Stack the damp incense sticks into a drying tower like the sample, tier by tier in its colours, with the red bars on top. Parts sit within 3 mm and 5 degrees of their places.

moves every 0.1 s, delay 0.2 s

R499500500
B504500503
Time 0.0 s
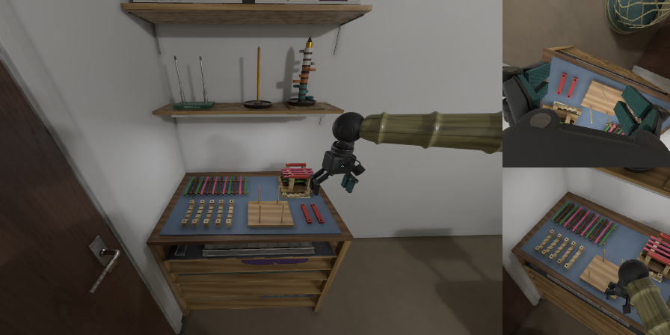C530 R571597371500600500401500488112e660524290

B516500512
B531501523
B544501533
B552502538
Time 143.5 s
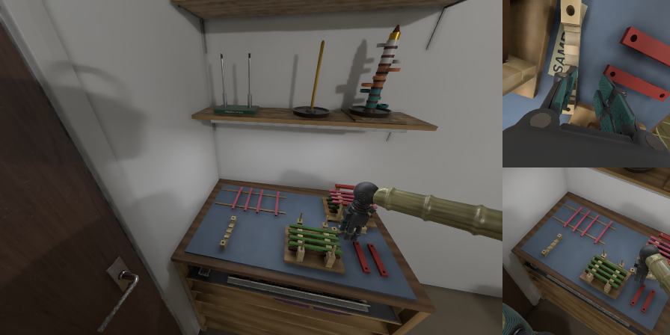C530 R611663379500600501491501400040e678573282

R508490511
R509495513
R507499510
R503501505
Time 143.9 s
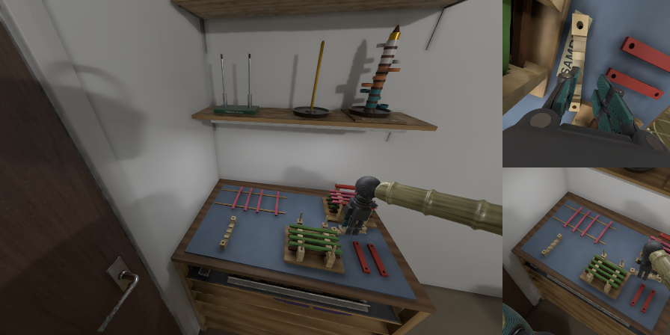C530 R614658382500600500491500400033e678572283

hold
R500499500
R500499500
hold
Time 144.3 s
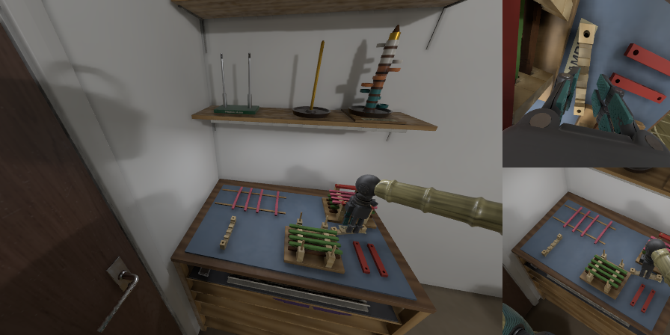C530 R615659384500600500492500400033e677571285

R498500500500500500510
R496501502500502500500
R494502503500504499500
R494505503500505499500
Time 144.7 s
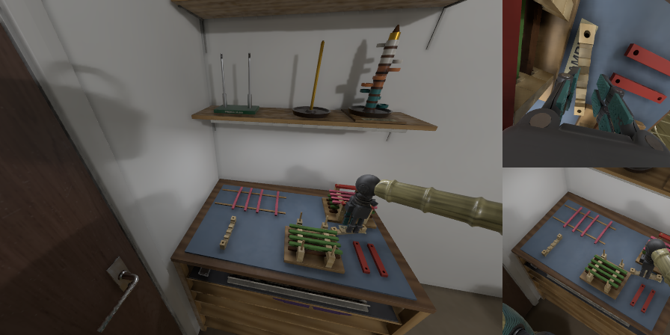C530 R615659384500600500491500400037e677571285

R495507503500504500500e498502506
R497510502
R499512500
R499512500
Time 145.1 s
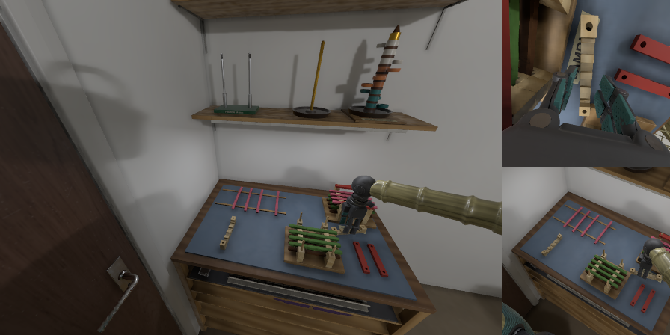C530 R613662386500600499485499401043e676571288

R499510500
R500507499
R500505499
hold
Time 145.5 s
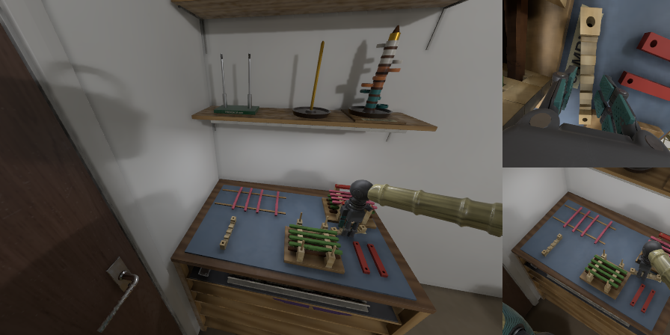C530 R613667386500600500485500401043e675572289

hold
R499499500500500500476
hold
hold
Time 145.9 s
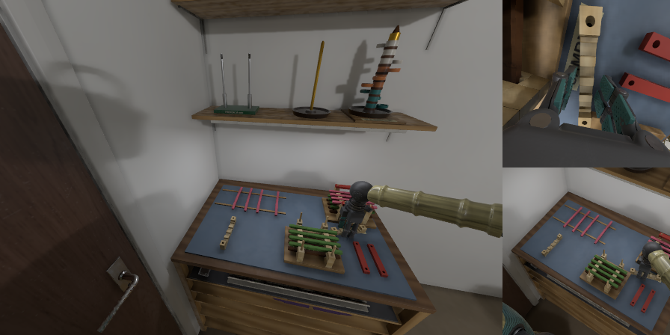C530 R613668386500600500485500401042e675572290

hold
hold
R499499500500500500496
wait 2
R500492499
R500484499501501500500
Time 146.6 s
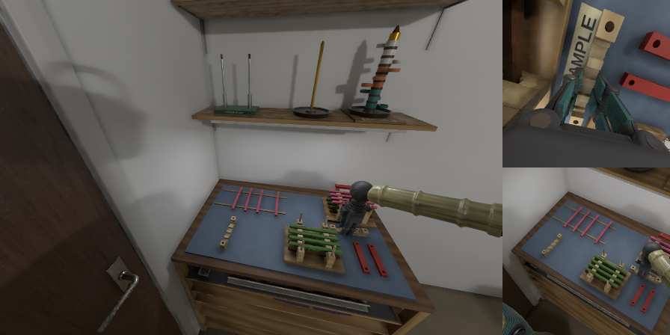C530 R613668386500600499485499401022e675572290

R499477499501506500500
R499474499500511499500
R498473499499515499500
R496474499499517500500
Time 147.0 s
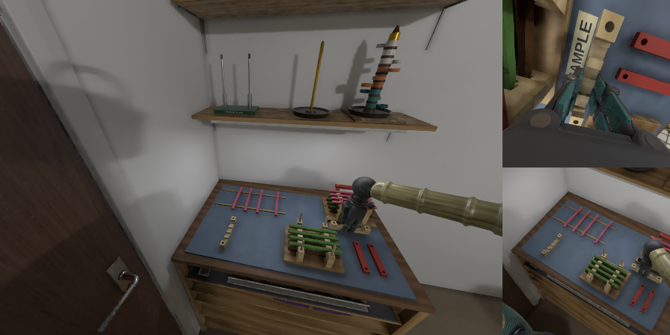C530 R613661386500600501479501402022e676572288

R495474497500519500500
R493474496500520500500
R491476494500519500500
R489477494500519500500e501499497
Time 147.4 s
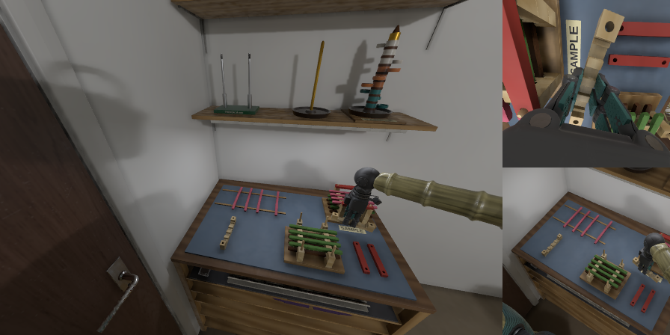C530 R612649385500600500454500411022e677570286

R487478492500520500500e500500499
R486479491499520500500
R485481490499519500500
R483482490500519500500
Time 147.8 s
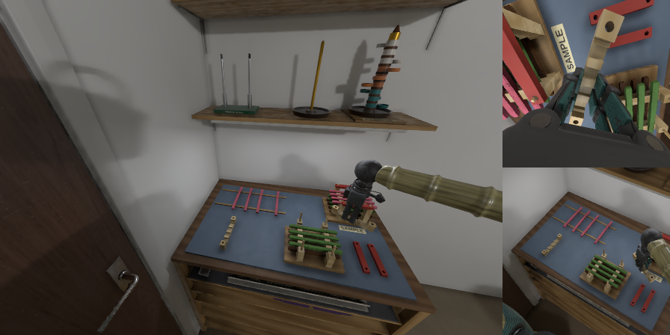C530 R607640382500600500430500428022e677569284

R482484489500519500500
R481485488500519500500
R480487488500519500500
R480489488500520500500
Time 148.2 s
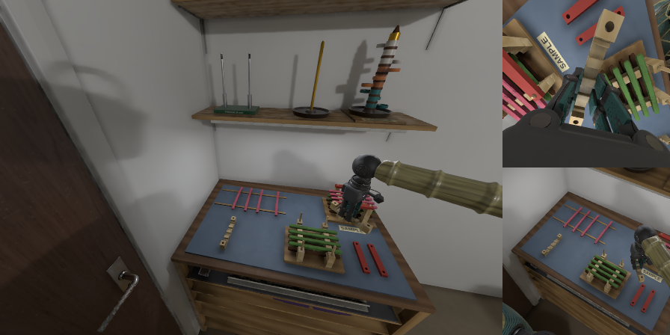C530 R600632377500600500413500451022e677567284

R479490487500520500500
R479492487500519500500
R478493486499519501500
R478495487499519501500
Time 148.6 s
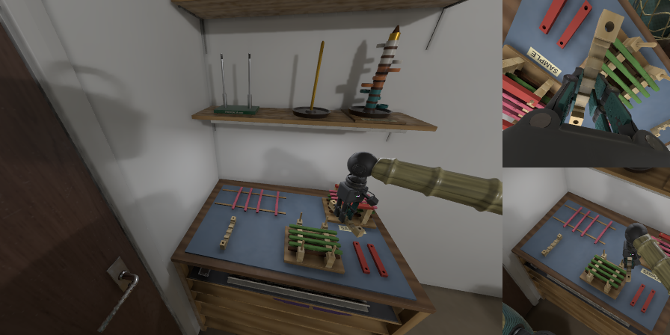C530 R591628372501600501402501479022e676564285

R478497487500520500500e497498507
R479501487500519500500e497499507
R486507491500514500500e498497504
R493510496500509500500e499500503
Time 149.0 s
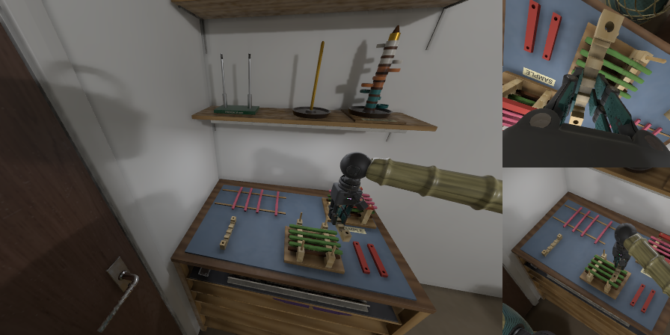C530 R582626366500600500400500508022e675562288

R498509499e500504502
R500507500500501501500e500503500
R500503500e500501499
hold
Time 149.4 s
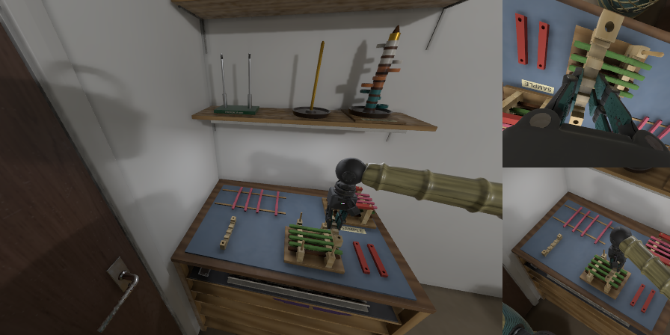C530 R580630364500600500402500519022e674562290

hold
hold
R499503500
R499506500
R499508500
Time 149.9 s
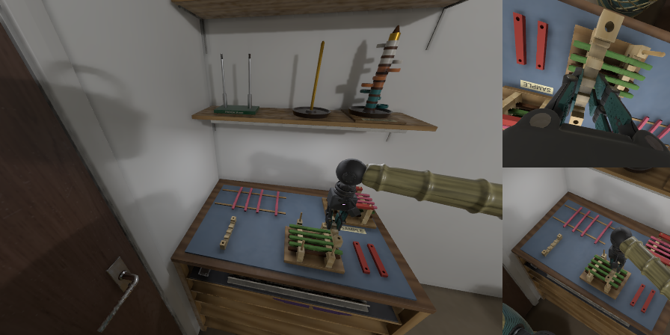C530 R580631364500600500402500519022e674562289

R499509500
R499512500
R499516500
R499520500
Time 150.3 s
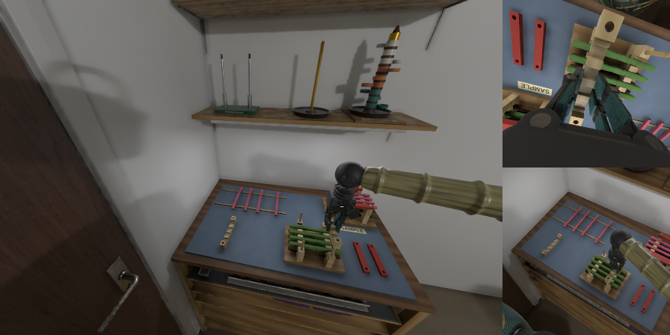C530 R580634364500600500402500519022e674562290

R499522499
R500519499
R500513500
R499507500
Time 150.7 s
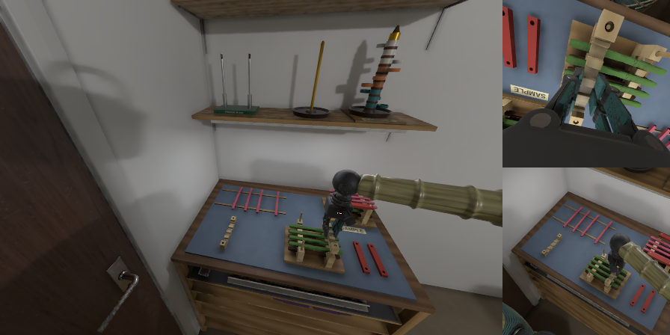C530 R579643364500600500402500519022e674564291

R499505500
hold
hold
hold
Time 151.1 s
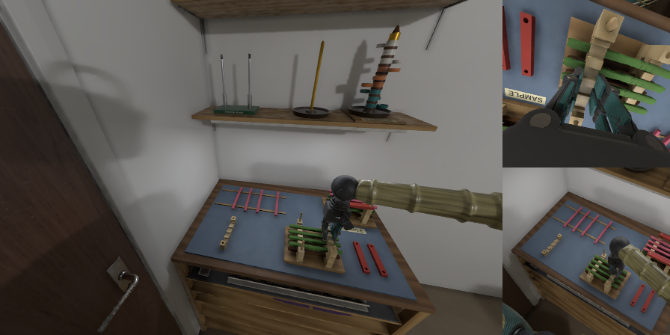C530 R580647364500600500402500519022e673564292

R499499499500500500510
R499500499500500500507
hold
R500500500
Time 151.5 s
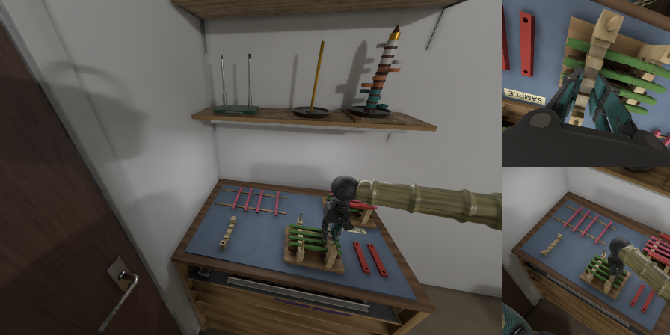C530 R579647364499600500402499519025e673564292

hold
hold
hold
R499490500
R499478499
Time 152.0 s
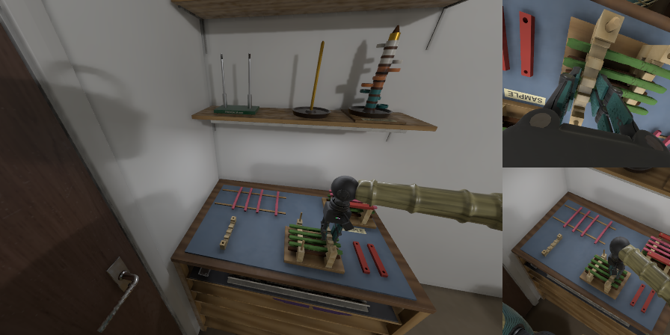C530 R580647364499600500402499519029e673564292

R498464499
R493457500500500499503e498491501
R476468504e489483518
R458487508
